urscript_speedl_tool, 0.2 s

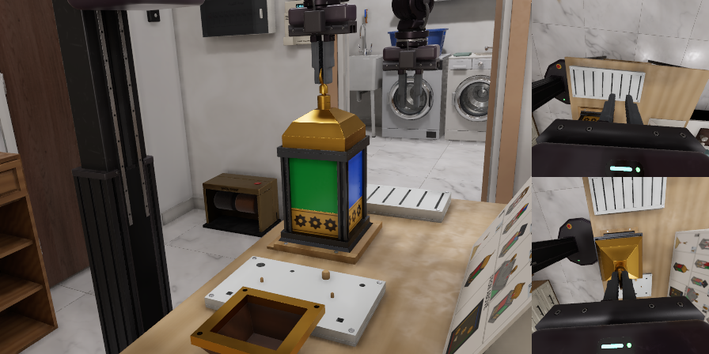R 99 84 872, 0 100 0, 88 0 -48, 6. L 310 169 1054, 0 100 0, 88 0 -47, 18. Base. Camera 376, -2 29 96, 100 6 0

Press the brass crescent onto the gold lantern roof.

speedl(in_tool([-0.001, 0.001, 0.007, 0.00, 0.00, 0.00]), a=5) # right
rq_move(255) # right
speedl(in_tool([0.000, 0.000, 0.000, 0.00, 0.00, 0.00]), a=5) # left
rq_move(214) # left
set_base([0.000, 0.000, 0.00])
